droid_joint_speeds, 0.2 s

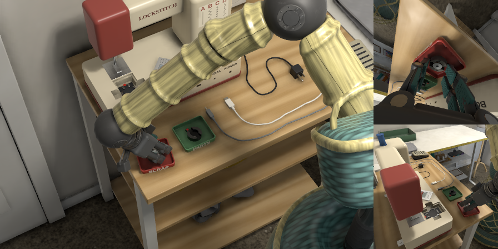R joints 138 -14 51 102 -53 -71 153, 581 172 38, 17 -46 -87, 93 37 -1, 41. Torso joints 456. Camera -255 462 1351, 54 -24 -81, -43 -90 -1

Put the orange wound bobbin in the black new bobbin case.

[0.02, 0.03, -0.02, 0.03, 0.00, 0.01, -0.02, 0.63, 0.000]
